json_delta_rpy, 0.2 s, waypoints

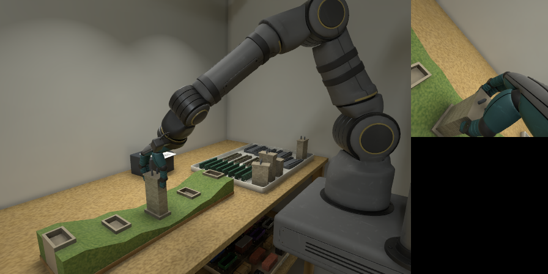R 429 299 948, 5 -3 -100, 100 1 5, 45, tips 13 11 104, 17 68 105, 4 68 106. Base. Camera -35 639 1181, 64 -73 -23, -75 -66 -1

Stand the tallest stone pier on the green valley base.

{"arm": {"position": {"x": 0.3, "y": 0.0, "z": -0.1}, "rotation": {"roll": 0.0, "pitch": -0.1, "yaw": 0.0}, "grip": 0.57, "thumb": {"thumb_x": -0.1, "thumb_y": -1.2, "thumb_z": 0.0}, "index": {"index_x": -0.1, "index_y": 1.0, "index_z": 0.0}, "middle": {"middle_x": -0.2, "middle_y": 1.0, "middle_z": 0.0}}, "base": {"forward": -0.1, "left": 0.0, "turn_left": 0.0}}
